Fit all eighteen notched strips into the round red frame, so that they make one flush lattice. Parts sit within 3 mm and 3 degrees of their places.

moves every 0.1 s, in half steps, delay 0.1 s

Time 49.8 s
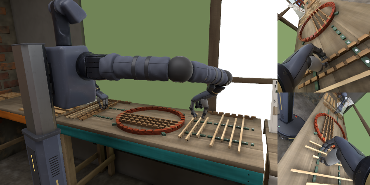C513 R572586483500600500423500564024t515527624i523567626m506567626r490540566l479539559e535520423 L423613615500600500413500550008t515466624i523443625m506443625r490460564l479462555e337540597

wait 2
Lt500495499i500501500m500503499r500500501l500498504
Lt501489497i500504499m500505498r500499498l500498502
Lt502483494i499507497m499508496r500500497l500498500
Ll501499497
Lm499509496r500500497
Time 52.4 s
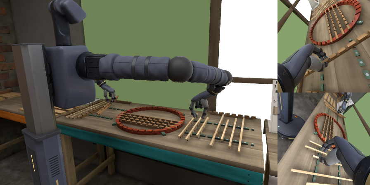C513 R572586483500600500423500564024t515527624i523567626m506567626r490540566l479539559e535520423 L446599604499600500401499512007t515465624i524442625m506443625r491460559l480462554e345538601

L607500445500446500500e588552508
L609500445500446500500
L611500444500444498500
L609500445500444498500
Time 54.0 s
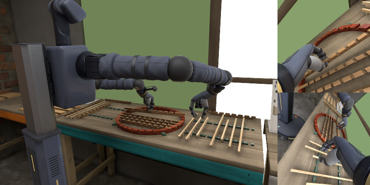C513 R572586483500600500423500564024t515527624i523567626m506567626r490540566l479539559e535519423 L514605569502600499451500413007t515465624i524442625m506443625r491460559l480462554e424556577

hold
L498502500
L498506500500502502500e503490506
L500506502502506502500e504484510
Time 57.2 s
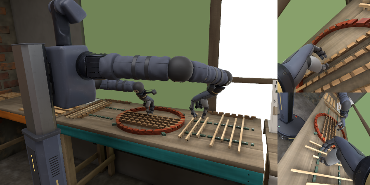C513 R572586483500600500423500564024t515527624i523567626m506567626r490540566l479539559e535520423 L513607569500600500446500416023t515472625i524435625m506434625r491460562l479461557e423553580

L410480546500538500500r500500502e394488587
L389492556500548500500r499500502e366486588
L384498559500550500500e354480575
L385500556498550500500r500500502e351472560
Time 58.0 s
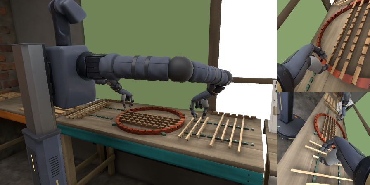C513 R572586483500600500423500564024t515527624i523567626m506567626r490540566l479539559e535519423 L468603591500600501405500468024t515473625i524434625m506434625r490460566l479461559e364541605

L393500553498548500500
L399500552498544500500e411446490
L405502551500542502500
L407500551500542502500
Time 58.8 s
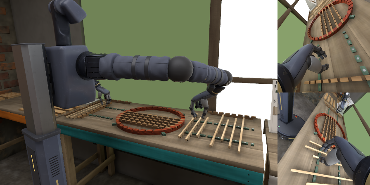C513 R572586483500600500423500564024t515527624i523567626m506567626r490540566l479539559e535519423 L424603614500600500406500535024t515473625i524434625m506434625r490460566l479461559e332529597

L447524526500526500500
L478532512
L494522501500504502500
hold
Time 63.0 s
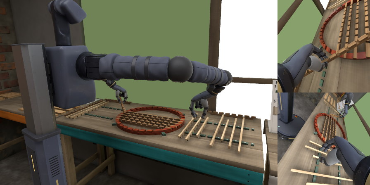C513 R572586483500600500423500564024t515527624i523567626m506567626r490540566l479539559e535520423 L472599601500600499405500469007t515464624i524442625m506442625r491460560l480462554e367535606

L616500466500450500500
L618502463500450500500
L618502463500450500500e638520460
L616502464500450500500
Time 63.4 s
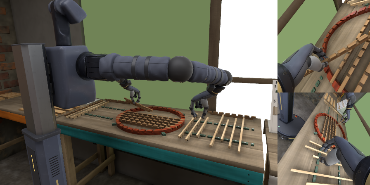C513 R572586483500600500423500564024t515527624i523567626m506567626r490540566l479539559e535520423 L495599594501600498420500440007t515464624i524442625m506442625r491460560l480462554e397542601

L616500464502452500500
L608504465500454500500
L596510469500458500500e618494411
L564524480500472500500e580492431
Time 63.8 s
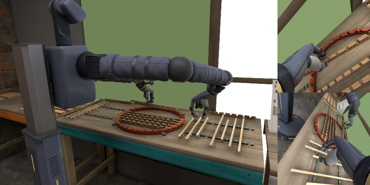C513 R572586483500600500423500564024t515527624i523567626m506567626r490540566l479539559e535520423 L519600587502600498445499416007t515464624i524442625m506442625r491460560l480462554e425543583

L527534492502486500500e538502460
L504530499e511510482
hold
hold
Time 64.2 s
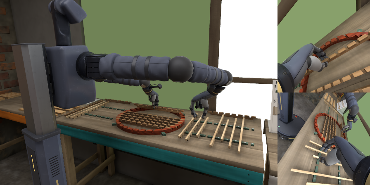C513 R572586483500600500423500564024t515527624i523567626m506567626r490540566l479539559e535519423 L523605586502600499450500413007t515464624i524442625m506442625r491460560l480462554e430544578

L500500500
hold
L500502500
L498506500502500498500
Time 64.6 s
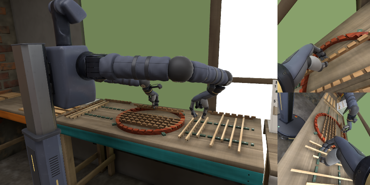C513 R572586483500600500423500564024t515527624i523567626m506567626r490540566l479539559e535519423 L523605586502600499450500413007t515464624i524442625m506442625r491460560l480462554e430544578

L498508500
L498508500504500497500
L498508500
L498510500
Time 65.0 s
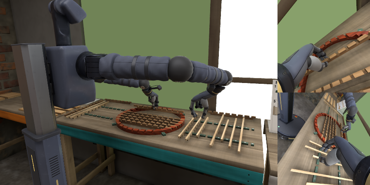C513 R572586483500600500423500564024t515527624i523567626m506567626r490540566l479539559e535519423 L523607586504600501450503413007t515464624i524442625m506442625r491460560l480462554e430545578

L498510500500500498500
L500510500
L500510500
L500510498
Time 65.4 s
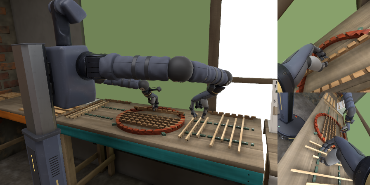C513 R572586483500600500423500564024t515527624i523567626m506567626r490540566l479539559e535519423 L523609586504600501450503413007t515464624i524442625m506442625r491460560l480462554e430546577

L498510500
L498510500
L500510500
L500510500
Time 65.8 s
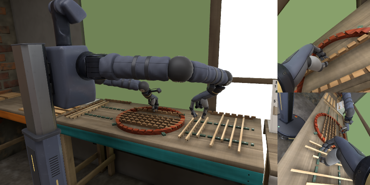C513 R572586483500600500423500564024t515527624i523567626m506567626r490540566l479539559e535519423 L523612586504600501450503413007t515464624i524442625m506442625r491460560l480462554e430548576

L500510500
L500510500
L500510500
hold
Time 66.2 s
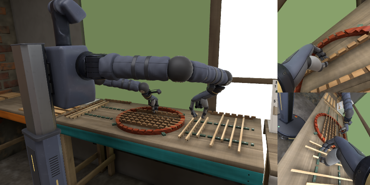C513 R572586483500600500423500564024t515527624i523567626m506567626r490540566l479539559e535519423 L523614586504600501450503413007t515464624i524442625m506442625r491460560l480462554e430549576

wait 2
Lt501490497i499505498m500504498l500501500
Lt500498500i500501500m500501500l499500500
L500498500t500501500i500499500m500499500l500499500
Lt500502500i500497500m500497500l501499500
L500498500t500503500i500496500m500496500l501500500
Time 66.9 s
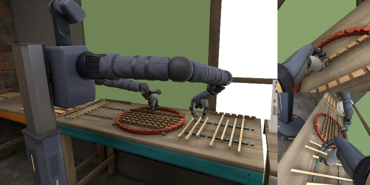C513 R572586483500600500423500564024t515527624i523567626m506567626r490540566l479539559e535519423 L523613586504600501450503413010t515466625i524441626m506441625r491460560l479461554e430549576

L500494498t500506500i500493500m500494500r500500501l500500501
L498486498r500500502l500500503
L495478497
L492462499500502500500m500498500r500500502l500500503
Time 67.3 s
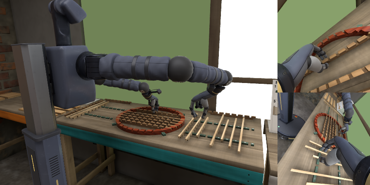C513 R572586483500600500423500564024t515527624i523567626m506567626r490540566l479539559e535519423 L523611585505600501450503413022t515472624i524434625m506435625r491460561l479462556e429548577

L483450507500506500500r499500502l500500503
L443462523500520502500l500500502e440480568
L403480537500532502500r500500502e393484594
L380494547498538502500r500500502l500499501e367490592
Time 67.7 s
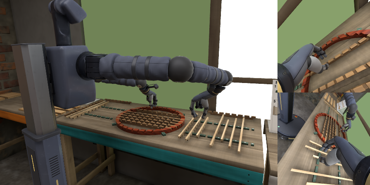C513 R572586483500600500423500564024t515527624i523567626m506567626r490540566l479539559e535519423 L511603589504600502439504421024t515472624i524434625m506434625r490460564l479462559e416544591

L376500548498540502500r500500502e358486577
L378500545498542502500e358478561
L379500543498542502500e355476545
L380502545498542502500e359470530
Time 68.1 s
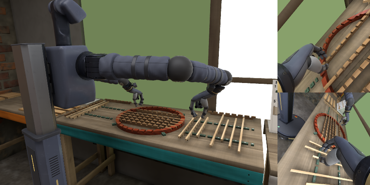C513 R572586483500600500423500564024t515527624i523567626m506567626r490540566l479539559e535519423 L484602599503600500418502444024t515472624i524434625m506434625r490460566l479461560e384540604

L378502547500542502500e363464517
L378500547500540500500e371456506
L380502545498540500500
L387500542498538502500
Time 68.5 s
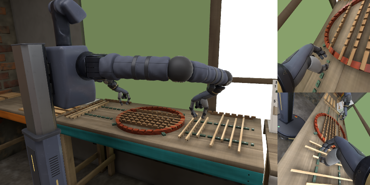C513 R572586483500600500423500564024t515527624i523567626m506567626r490540566l479539559e535519423 L457603609502600499404502472024t515472624i524434625m506434625r490460566l479461560e356531606

L393500541500536502500e414462483
L397500540500536502500e424468479
L399500540500534502500
L397500538500536502500
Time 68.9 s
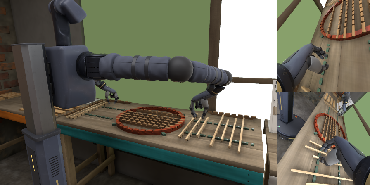C513 R572586483500600500423500564024t515527624i523567626m506567626r490540566l479539559e535520423 L437602617501600499400501495024t515472624i524434625m506434625r490460566l479461560e338525601

L389500542500538500500
L383500544500540500500
L381500545500542502500
L385502542500542502500
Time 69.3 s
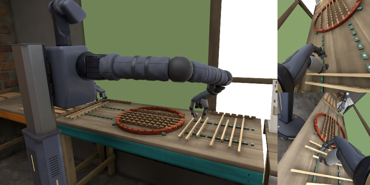C513 R572586483500600500423500564024t515527624i523567626m506567626r490540566l479539559e535520423 L412602626501600500403501523024t515472624i524434625m506434625r490460566l479461560e327525595

L391504541500540500500
L410512534500532500500e498498498
L447528520500518502500
L477532510500510502500
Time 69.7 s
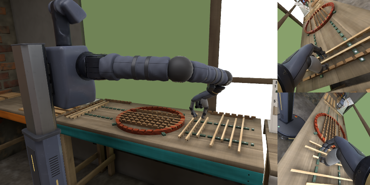C513 R572586483500600500423500564024t515527624i523567626m506567626r490540566l479539559e535519423 L389605635501600500412501548024t515472624i524434625m506434625r490460566l479461560e325525594

L492520501
L500506500
hold
hold
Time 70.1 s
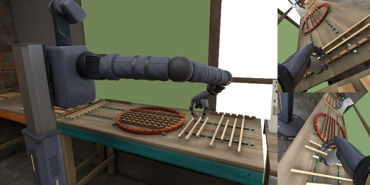C513 R572586483500600500423500564024t515527624i523567626m506567626r490540566l479539559e535519423 L388608635500600499413501550024t515472624i524434625m506434625r490460566l479461560e326526594

L500512500t500495500i500505500m500504500
L500526500
L500526500t500495500i500505500m500504500
L500520500t500495500i500506500m500504500
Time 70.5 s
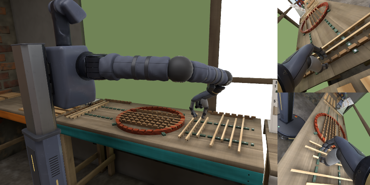C513 R572586483500600500423500564024t515527624i523567626m506567626r490540566l479539559e535520423 L388611635500600499413500550016t515468624i524438626m506437625r490460566l479461560e328528595

L500510500502500500500t500496500i500505500m500504500
Lt500495500i500506500m500504500
Lt500500499i499501499m500504500
Lt500500499m500505500
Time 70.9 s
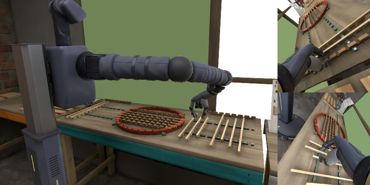C513 R572586483500600500423500564024t515527624i523567626m506567626r490540566l479539559e535519423 L388613635500600500413500550009t515466625i525442626m506441625r490460566l479461560e328528595

Lt500494498i499504498m500501499
Lt501486496i499507498m500502498r500499498l500500498
Lt502480494i499510498m500505497r500500497l501500497
Lt502480494i498511497m500507497
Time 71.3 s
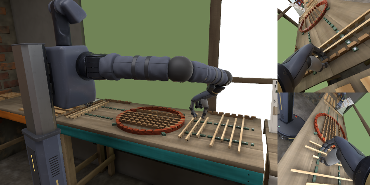C513 R572586483500600500423500564024t515527624i523567626m506567626r490540566l479539559e535520423 L388613635500600500413500550008t515465624i524443625m506442625r490460565l478461559e328528595

Lt502482494r500500498l501501498
Ll501501498
Li498509497l501501498
Ll501501498
hold
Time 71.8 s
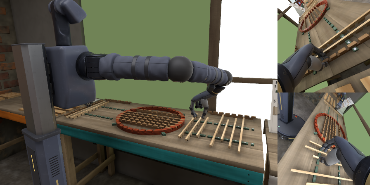C513 R572586483500600500423500564024t515527624i523567626m506567626r490540566l479539559e535519423 L388613635500600500413500549007t515464624i524443626m507442625r490460562l480462555e328528595

hold
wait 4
L500474500
L504448497500498500500
L526432488500490500500
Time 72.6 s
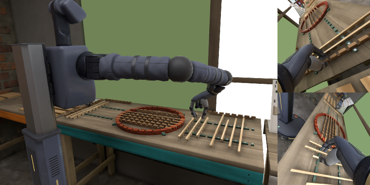C513 R572586484500600500423500564024t515527624i523567626m506567626r490540566l479539559e535520423 L389608635500600500413500549007t515464624i524442626m507442625r490460562l480462555e326526594

L555434475500482500500
L583458463500472500500
L604486453500464500500e512490510
L612500450498460500500e525498516
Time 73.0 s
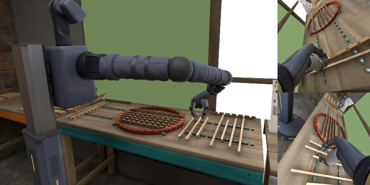C513 R572586483500600500423500564024t515527624i523567626m506567626r490540566l479539559e535520423 L409599626499600500404499527007t515464624i524443626m507442625r490460562l480462555e325523594

L612500450498460500500e536502523
L607500449500462498500
L608498453500462498500
L604498453498462500500
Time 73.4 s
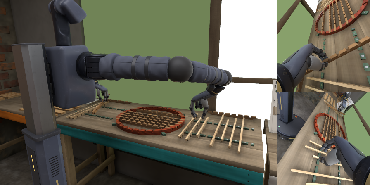C513 R572586483500600500423500564024t515527624i523567626m506567626r490540566l479539559e535520423 L430599616500600500400500502007t515464624i524443626m507442625r490460562l480462555e335524599

L602500454500464500500e569520528
L604500453500462498500
L608500451500460498500
L610500451500460500500
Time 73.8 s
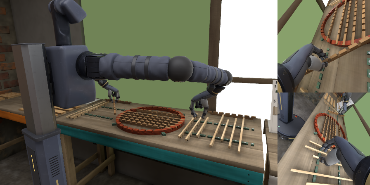C513 R572586483500600500423500564024t515527624i523567626m506567626r490540566l479539559e535519423 L454599606500600499403500474007t515464624i524443626m507442625r490460562l480462555e353529605

L612500452500458500500
L612500452500458498500
L612498452500460498500e632530490
L610498451500460500500e638524476
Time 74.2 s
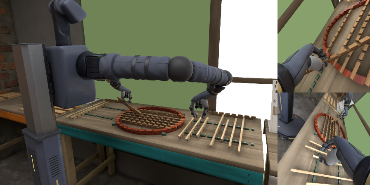C513 R572586483500600500423500564024t515527624i523567626m506567626r490540566l479539559e535519423 L479599595501600498416500446007t515464624i524443626m507442625r490460562l480462555e380538605

L610498451500460500500e638522462
L612500450502462498500e636518448
L612500450502462498500e634514435
L604502451500462500500e622510424
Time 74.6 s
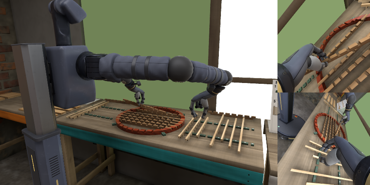C513 R572586483500600500423500564024t515527624i523567626m506567626r490540566l479539559e535519423 L504599584502600499435500424007t515464624i524443626m507442625r490460562l480462555e411542594

L594506455500466500500e610508416
L566520467500478500500e574510432
L530534485500490498500
L506530499502496498500
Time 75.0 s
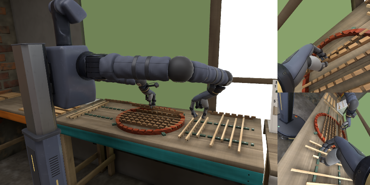C513 R572586483500600500423500564024t515527624i523567626m506567626r490540566l479539559e535519423 L519603577502600499450500413007t515464624i524443626m507442625r490460562l480462555e428544580

L498514502
L498502502
hold
hold
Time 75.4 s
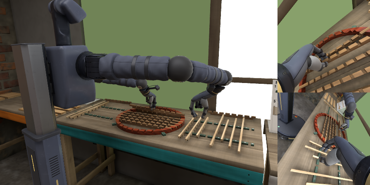C513 R572586483500600500423500564024t515527624i523567626m506567626r490540566l479539559e535519423 L518605577502600500451501413007t515464624i524443626m507442625r490460562l480462555e428545580

L498500500500500498500
L498502502500498498500
L498504502501496496500
L498504500503496493500
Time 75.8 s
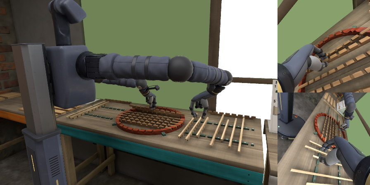C513 R572586483500600500423500564024t515527624i523567626m506567626r490540566l479539559e535519423 L518605578504600500452502412007t515464624i524443626m507442625r490460562l480462555e427546580

L496504499503496493500
L496504501
L498506500502498498500
L500508500
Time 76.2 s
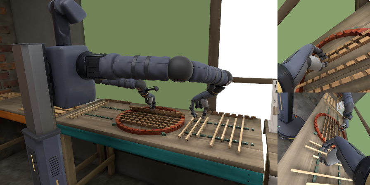C513 R572586483500600500423500564024t515527624i523567626m506567626r490540566l479539559e535519423 L518607578507600502454505411007t515464624i524443626m507442625r490460562l480462555e427547580

L500510498
L500510500
L500510500
L498510500
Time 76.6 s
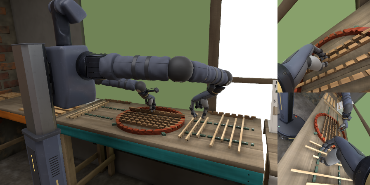C513 R572586483500600500423500564024t515527624i523567626m506567626r490540566l479539559e535519423 L518609578507600502454505411007t515464624i524443626m507442625r490460562l480462555e427548579

L498510500
L500510502
L500510500
L498510500
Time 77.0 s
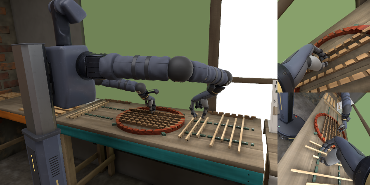C513 R572586483500600500423500564024t515527624i523567626m506567626r490540566l479539559e535519423 L518611578507600502454505411007t515464624i524443626m507442625r490460562l480462555e427549579

L500514500
L500512500
hold
hold
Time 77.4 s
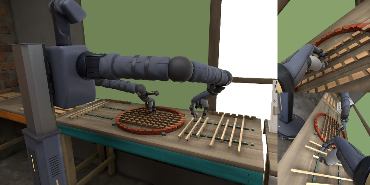C513 R572586483500600500423500564024t515527624i523567626m506567626r490540566l479539559e535519423 L518613577507600502454505411007t515464624i524443626m507442625r490460562l480462555e426550578

hold
Lt502484494i498508497m499506497l499500500
Lt501493498i499504499m500503499l499500500
Lt500501500i500499500m500499500l501500500
L500498502t500502500i500498500m500498500l501500500
L500496500t500503500i500497500m500497500
L500494498t500503500i500496500m500496500
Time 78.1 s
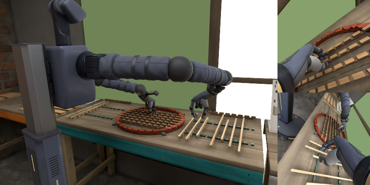C513 R572586483500600500423500564024t515527624i523567626m506567626r490540566l479539559e535519423 L518613578507600502454505411013t515467625i524440626m507439625r490460562l479462555e426550578

L500488498t500507500i500492500m500493500r500500501l500500501
L497480496t500505500i500494499m500495500r500500502
L494464501l500500502e497478517
L488452512r500500502
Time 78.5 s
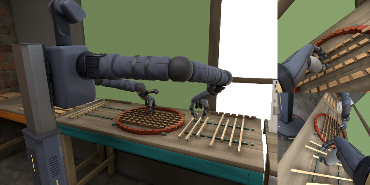C513 R572586483500600500423500564024t515527624i523567626m506567626r490540566l479539559e535519423 L517608577508600502454505411024t514473625i524434625m507434625r490460564l479462556e426548580

L466462544498502502500r500500502
L441480576r500500502l500499501
L428492594e421486565
L424498597498502502500l500499501e418484559
